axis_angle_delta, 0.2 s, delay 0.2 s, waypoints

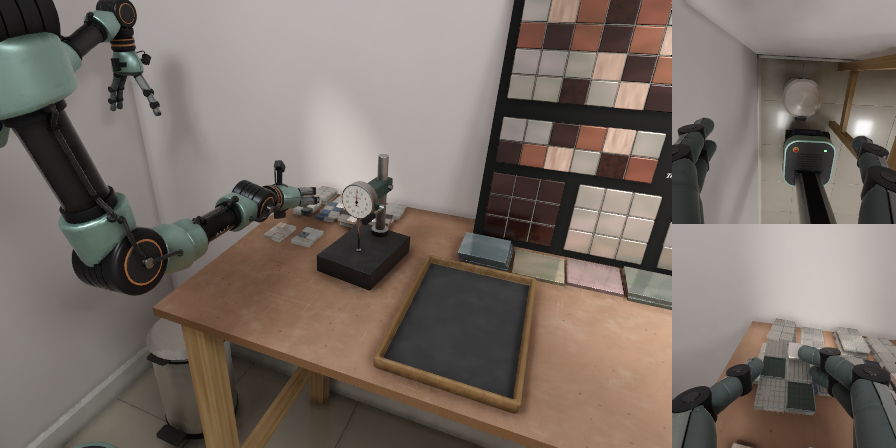R 658 -267 72, 94 6 -34, 11 -98 15, 37, tips 0 -28 146, 12 21 145, -12 31 147. L 658 238 239, 0 0 -100, 0 -100 0, 126, tips 0 75 145, 12 -74 147, -12 -74 147. Camera -249 -782 544, 80 37 -47, 42 -91 0

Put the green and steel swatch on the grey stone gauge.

right position: -6.1 -2.9 1.5; rotation: 0.06 -0.99 0.11 7.7; gripper: 2.3; thumb: 0.0 0.8 -0.2; index: 0.0 0.0 0.0; middle: 0.0 -1.1 -0.2
left position: 0.0 -0.1 0.0; rotation: 0.22 -0.97 0.00 0.1
